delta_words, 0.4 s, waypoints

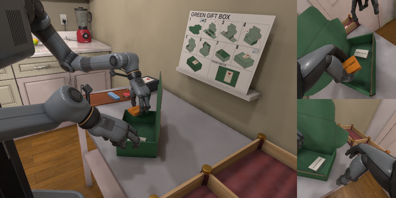R -74 392 480, 9 91 40, 98 0 -21, 84, tips 17 -4 124, 28 97 124, 6 97 125, -13 40 67. L -26 412 724, 0 100 0, -62 -1 79, 45, tips 17 -13 123, 26 -74 125, 6 -74 124, -13 -42 56. Base. Camera 529, 2 45 89, 100 -4 0

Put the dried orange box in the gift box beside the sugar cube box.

R near 1 close 1t500500499i500499500m500500500r500500500 L right 1 down 43 near 14 tipaway 0 close 15t501491499i500505499m500504499r500500500
